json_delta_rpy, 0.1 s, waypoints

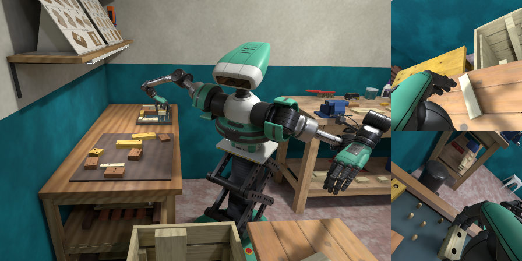R -84 -742 64, -1 1 -100, -72 70 1, 50, tips 15 14 124, 23 79 126, 6 79 125, -10 42 56, -22 41 52. L 294 494 200, 1 0 -100, -95 31 -2, 96, tips 15 12 123, 21 -106 124, 4 -106 125, -13 -107 122, -28 -104 102. Base. Camera 1123 578 649, -71 -59 -38, -64 76 3

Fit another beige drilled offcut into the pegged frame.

{"right": {"position": {"x": -2.7, "y": 1.3, "z": -17.6}, "rotation": {"roll": -1.3, "pitch": -0.6, "yaw": 0.8}, "grip": 0.36, "thumb": {"thumb_x": 0.9, "thumb_y": 17.8, "thumb_z": -2.2}, "index": {"index_x": -0.7, "index_y": -8.6, "index_z": -0.9}, "middle": {"middle_x": -0.2, "middle_y": -9.6, "middle_z": -2.0}, "ring": {"ring_x": 0.7, "ring_y": -0.5, "ring_z": 0.2}, "little": {"little_x": 0.8, "little_y": -1.0, "little_z": 0.7}}, "left": {"position": {"x": 0.6, "y": -0.8, "z": 0.4}, "rotation": {"roll": 0.3, "pitch": 0.3, "yaw": 0.5}}, "base": {"forward": -0.3, "left": -0.2, "turn_left": 0.0}}
